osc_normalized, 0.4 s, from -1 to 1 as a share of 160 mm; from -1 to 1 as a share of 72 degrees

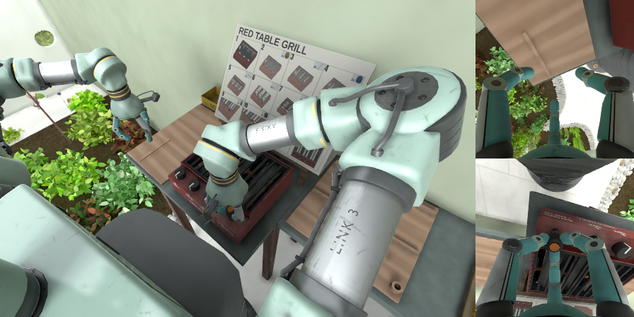R 333 3 123, 0 0 -100, 42 91 0, 20, tips 0 -19 146, 16 8 146, -15 8 145. L 411 420 140, 0 0 -100, -11 -99 0, 74, tips 0 45 147, 39 -22 146, -39 -23 146. Base. Camera 117 -200 676, 51 39 -77, 54 -84 -7

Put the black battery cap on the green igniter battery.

[-0.003, -0.004, -0.054, 0.000, 0.000, 0.000, 0.93, 0.000, 0.000, 0.000, 0.000, 0.000, 0.000, 0.000, 0.000, 0.000, 0.000, 0.000, 0.000, 0.000, 0.000, 0.000, -0.04, 0.000, 0.000, 0.000, 0.000, 0.000, 0.000, 0.000, 0.000, 0.000, 0.000, 0.000, 0.000]
